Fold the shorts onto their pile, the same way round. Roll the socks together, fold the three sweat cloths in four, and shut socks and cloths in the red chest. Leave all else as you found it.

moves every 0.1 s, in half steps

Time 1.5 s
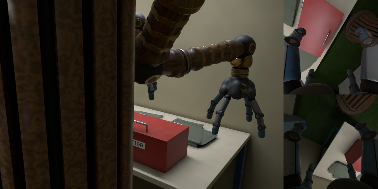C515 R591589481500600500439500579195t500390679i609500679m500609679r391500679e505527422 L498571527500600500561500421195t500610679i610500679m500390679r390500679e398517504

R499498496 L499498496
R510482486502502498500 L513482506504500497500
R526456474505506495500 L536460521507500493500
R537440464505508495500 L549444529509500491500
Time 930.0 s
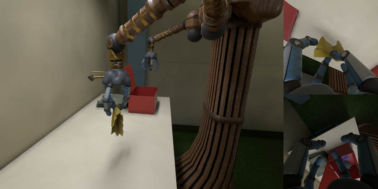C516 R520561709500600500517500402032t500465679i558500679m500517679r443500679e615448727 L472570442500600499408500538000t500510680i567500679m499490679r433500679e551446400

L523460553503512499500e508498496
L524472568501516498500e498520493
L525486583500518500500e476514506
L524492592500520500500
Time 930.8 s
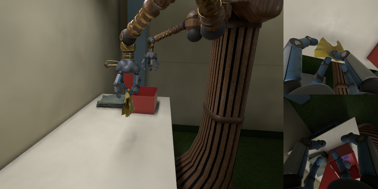C516 R520561709500600500517500402032t500465679i558500679m500517679r443500679e614448727 L482563479500600499422500562000t500510680i567500679m498490679r433500679e541444406

L526490592503520499500
L524490592501520498500
L525492590500520500500
L524490592502520501500
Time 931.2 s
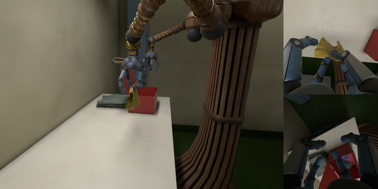C516 R520561709500600500517500402032t500465679i558500679m500517679r443500679e614448727 L487561500500600499432500574000t500510680i567500679m498490679r433500679e528444414

L526490592503520499500
L527490590501520498500
L525490590500520500500
L525490590502520501500
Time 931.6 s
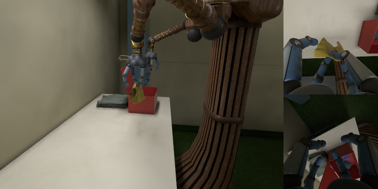C516 R520561709500600500517500402032t500465679i558500679m500517679r443500679e615448727 L492559521500600499445500583000t500510680i567500679m498490679r433500679e514444427

L527490590503520499500
L527490590503520499500
L525492590500520500500
L519494588500520500500
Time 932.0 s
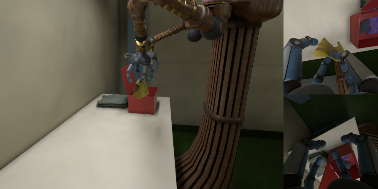C516 R520561709500600500517500401032t500465679i558500679m500517679r443500679e615448727 L497557541500600499458501591000t500510680i567500679m498490679r433500679e502445443

L516498586502518501500
L514498584502516501500
L515498582502516501500
L513498581502516501500
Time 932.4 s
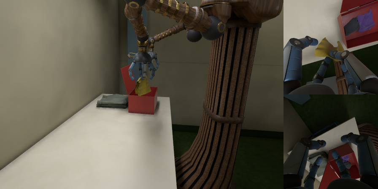C516 R520561709500600500517500402032t500465679i558500679m500517679r443500679e615448727 L500557561500600500470500595000t500510680i567500679m498490679r433500679e492448462

L515500582503516499500
L515500582503518499500
L514498584502518501500
L514498584501516503500
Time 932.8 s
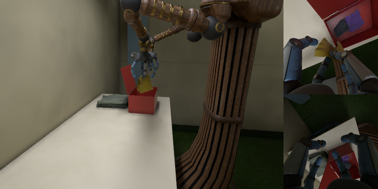C516 R520561709500600500517500401032t500465679i558500679m500517679r443500679e615448727 L502557580500600500483500599000t500509680i567500679m498490679r433500679e486451480

L515498582500516500500
L515498582500516500500
L515498582502516501500
L515498582502518501500
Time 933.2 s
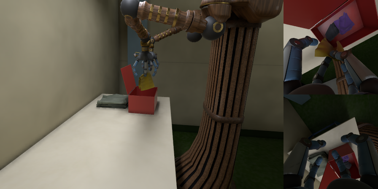C516 R520561709500600500517500401032t500465679i558500679m500517679r443500679e615448727 L505557599501600499496501600000t500509680i567500679m498491679r433500679e484454500

L513498581502516501500
L512500574502512501500
L510502567502508501500
L509502565502506501500
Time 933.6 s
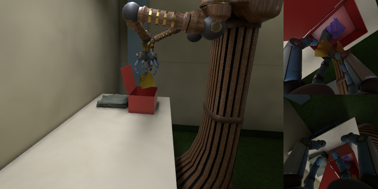C516 R520561709500600500517500401032t500465679i558500679m500517679r443500679e615448727 L507557616501600499504501600000t500509680i567500679m497491679r433500679e485458516

L509502565501506503500
L507502562503506503500
L507502562504506501500
L507502564502506501500
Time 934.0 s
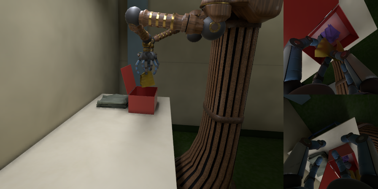C516 R520561709500600500517500401032t500465679i558500679m500517679r443500679e615448727 L508558631500600500509500600000t500509680i567500679m497491679r433500679e487461530

L509502565502506501500
L509502565502506501500
L507502564502506501500
L507502564502506501500
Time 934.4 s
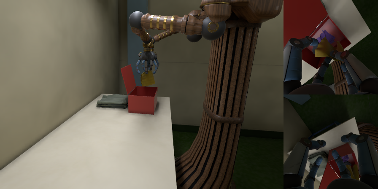C516 R520561709500600500517500401032t500465679i558500679m500517679r443500679e614448727 L509559646501600500514500599000t500509680i567500679m497491679r433500679e492464543

L509500558501506503500
L507500534
hold
hold
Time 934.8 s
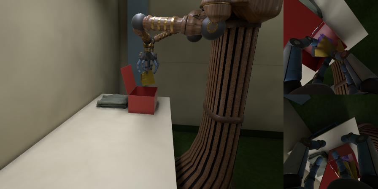C516 R520561709500600500517499401032t500465679i558500679m500517679r443500679e614448727 L510560652500600500516500599000t500509680i567500679m497491679r433500679e495466551

hold
hold
hold
hold
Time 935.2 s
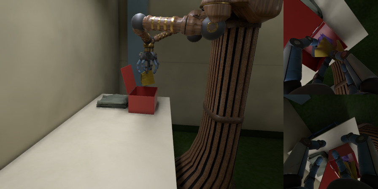C516 R520561709500600500517500402032t500465679i558500679m500517679r443500679e614448727 L510559652500600500516500599000t500509680i567500679m497491679r433500679e495466551

L503498499
hold
hold
hold
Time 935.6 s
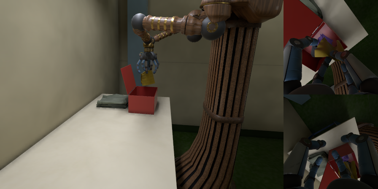C516 R520561709500600500517500401032t500465679i558500679m500517679r443500679e615448727 L510559652500600500516500599000t500509680i567500679m497491679r433500679e495466551

hold
hold
hold
hold
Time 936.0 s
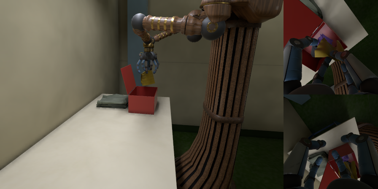C516 R520561709500600500517500402032t500465679i558500679m500517679r443500679e614448727 L510559652500600500516500599000t500509680i567500679m497491679r433500679e495466551

hold
hold
hold
hold
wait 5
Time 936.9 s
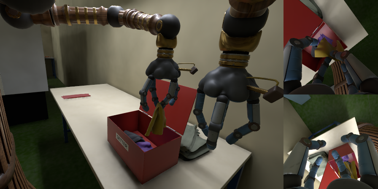C516 R554548337500600500418500557032t500465679i558500679m500517679r443500679e500435258 L521546385500600500559500419000t500509680i567500679m497491679r433500679e460453467

hold
hold
hold
hold
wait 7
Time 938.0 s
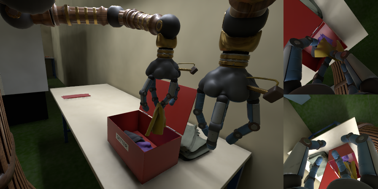C516 R554548337500600500418500557032t500465679i558500679m500517679r443500679e500435258 L521546385500600500559500419000t500509680i567500679m497491679r433500679e460453467

hold
hold
hold
hold
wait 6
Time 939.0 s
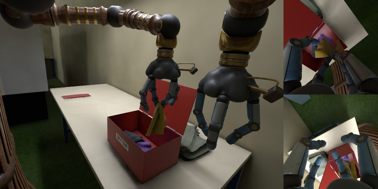C516 R554548337500600500418500557032t500465679i558500679m500517679r443500679e500435258 L521546385500600500559500419000t500509680i567500679m497491679r433500679e460453467

hold
hold
hold
hold
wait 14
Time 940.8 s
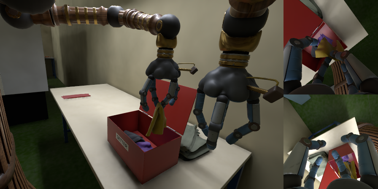C516 R554548337500600500418500557032t500465679i558500679m500517679r443500679e500435258 L521546385500600500559500419000t500509680i567500679m497491679r433500679e460453467

hold
hold
hold
hold
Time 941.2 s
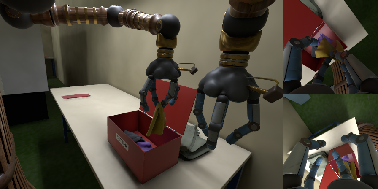C516 R554548337500600500418500557032t500465679i558500679m500517679r443500679e500435258 L521546385500600500559500419000t500509680i567500679m497491679r433500679e460453467

hold
hold
hold
hold
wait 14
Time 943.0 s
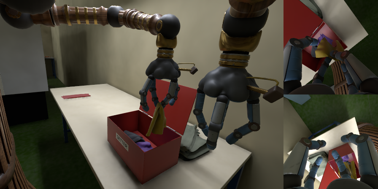C516 R554548337500600500418500557032t500465679i558500679m500517679r443500679e500435258 L521546385500600500559500419000t500509680i567500679m497491679r433500679e460453467

hold
hold
hold
hold
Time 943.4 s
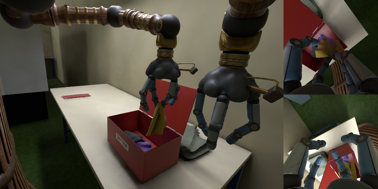C516 R554548337500600500418500557032t500465679i558500679m500517679r443500679e500435258 L521546385500600500559500419000t500509680i567500679m497491679r433500679e460453467

hold
hold
hold
hold
L496518502495500498500
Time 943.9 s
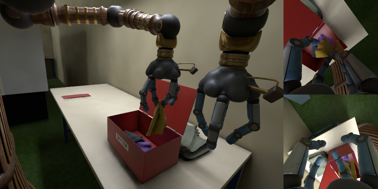C516 R554548337500600500418500557032t500465679i558500679m500517679r443500679e500435258 L521547385500600500559499419000t500509680i567500679m497491679r433500679e460453467

L495540503490500494500
L495548504489500492500
L495546504490500494500
L495546503490500494500
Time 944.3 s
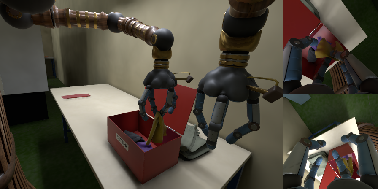C516 R554548337500600500418500557032t500465679i558500679m500517679r443500679e500435258 L521558385505600492559491419000t500509680i567500679m497491679r433500679e459459472

L495546503489500492500
L496546502492500493500
L497544499493500494500
L498544496493500494500
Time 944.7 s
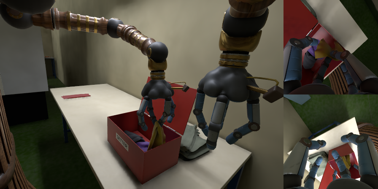C516 R554548337500600500418500557032t500465679i558500679m500517679r443500679e500435258 L521568385509599486558484420000t500510680i567500679m497491679r433500679e457466476

L498544496493500494500
L497544499493500494500
L497544499493500494500
L496544497493500494500
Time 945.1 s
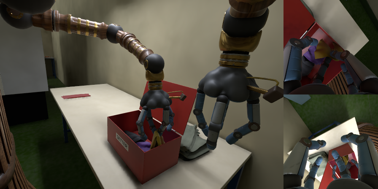C516 R554548337500600500418500557032t500465679i558500679m500517679r443500679e500435258 L521578384513597482557478421000t500510680i567500679m497491679r433500679e456473478

L497542499493500494500
L495532503496500495500
L494522505
L492518506
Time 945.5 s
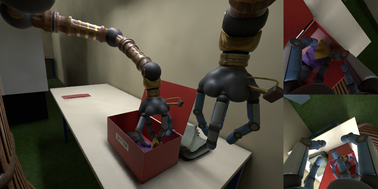C516 R554548337500600500418500557032t500465679i558500679m500517679r443500679e500435258 L521585385515597479557474422000t500510680i567500679m497491679r433500679e455479479

L491518509
L485514516
L482512522
L481512525
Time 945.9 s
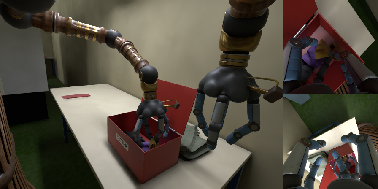C516 R554548337500600500418500557032t500465679i558500679m500517679r443500679e500435258 L518589388515597479557474422000t500510680i567500679m497491679r433500679e453480482

L479512525
L479510525
L480512523
L482516522
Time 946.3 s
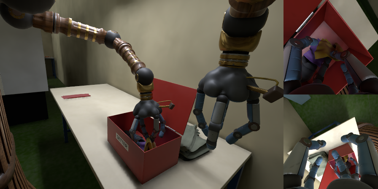C516 R554548337500600500418500557032t500465679i558500679m500517679r443500679e500435258 L514592394515597479557474422000t500509680i567500679m497491679r433500679e451481487

L483520521
L484520518497500499500
L484520518
L484520518
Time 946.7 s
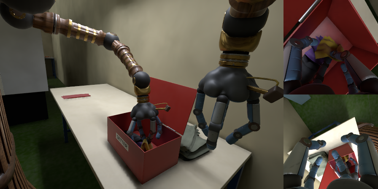C516 R554548337500600500418500557032t500465679i558500679m500517679r443500679e500435258 L512597398516596478556473422000t500509680i567500679m497491679r433500679e448484491

L484520518
L484520518
L484520518499500498500
L484520518
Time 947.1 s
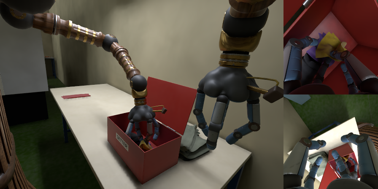C516 R554548337500600500418500557032t500465679i558500679m500517679r443500679e500435258 L509602402516596478556472422000t500509680i567500679m497491679r433500679e445486494

L483522519
L483522519497500499500
L484520518
L485518520
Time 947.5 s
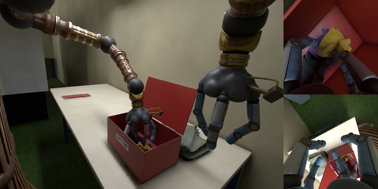C516 R554548337500600500418500557032t500465679i558500679m500517679r443500679e500435258 L506607406517596476556471423000t500509680i567500679m497491679r433500679e442489498

L486518518
L489512510499500498500
hold
L498498501
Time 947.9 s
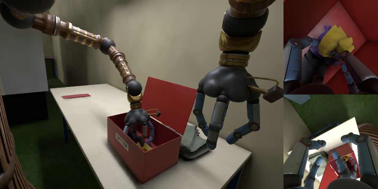C516 R554548337500600500418500557032t500465679i558500679m500517679r443500679e500435258 L504609408517596476556470423000t500509680i567500679m497491679r433500679e440491500

hold
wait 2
L496498502
hold
hold
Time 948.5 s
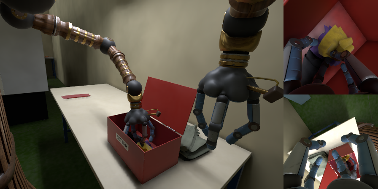C516 R554548337500600500418500557032t500465679i558500679m500517679r443500679e500435258 L505609408517596476556471423000t500509680i567500679m497491679r433500679e440491500

hold
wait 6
L504486494
L507472486503500501500
L509466482
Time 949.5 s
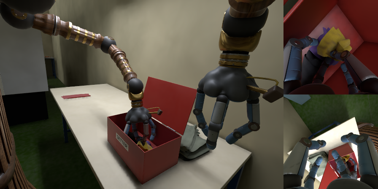C516 R554548337500600500418500557032t500465679i558500679m500517679r443500679e500435258 L506605406517596477556471422000t500509680i567500679m497491679r433500679e441489499

L509466482
L509466482
L509466481501500502500
L509470481
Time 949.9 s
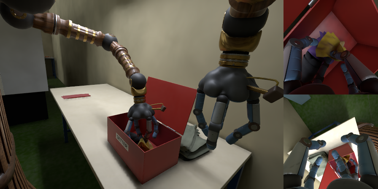C516 R554548337500600500418500557032t500465679i558500679m500517679r443500679e500435258 L509598402516596478557473422000t500509680i567500679m497491679r433500679e444485496

L511472477
L513472476
L511474477502500499500
L510474475
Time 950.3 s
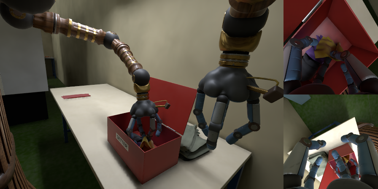C516 R554548337500600500418500557032t500465679i558500679m500517679r443500679e500435258 L512593397516596478557473422000t500509680i567500679m497491679r433500679e447482492

L512472474
L513472476501500502500
L509476478
L505484487
